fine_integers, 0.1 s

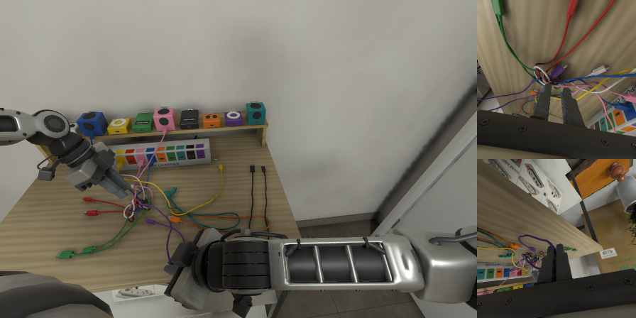R 210 220 73, -5 71 -70, -100 -7 0, 2. L 307 456 79, 16 -38 -91, 85 53 -7, 18. Base. Head 25 42. Camera 116 35 504, 67 31 -67, 42 -91 0
20960,22018,7299,-18272,16983,7686,240,30707,45625,7911,13368,24421,-3740,1846,0,0,0,4351,7344

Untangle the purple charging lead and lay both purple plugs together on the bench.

20964,22022,7292,-18274,16982,7690,15,30777,46035,7280,16511,22057,-4746,1846,-2,-7,-1,4344,7342
